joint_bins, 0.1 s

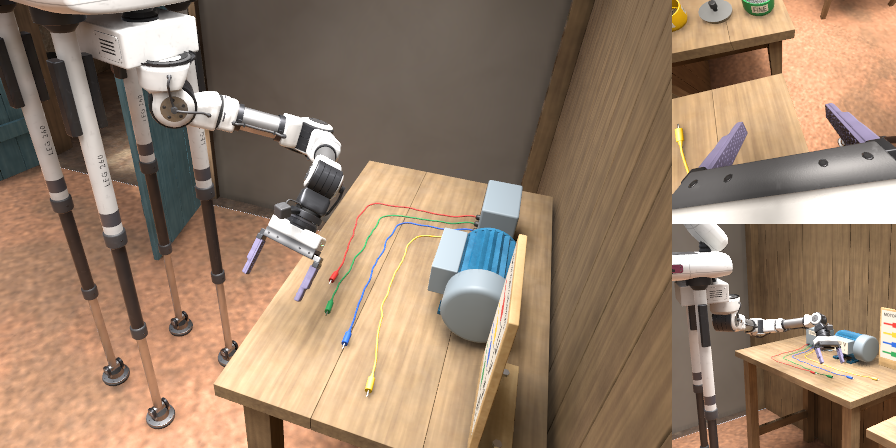R joints -55 70 84 112 80 69 25, 693 -159 135, -2 -68 -73, -97 -16 17, 110. Torso joints 666. Base. Camera 1220 -712 795, -47 68 -57, 81 59 3

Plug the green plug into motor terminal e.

122 129 132 127 133 125 130 255 128 128 128 128
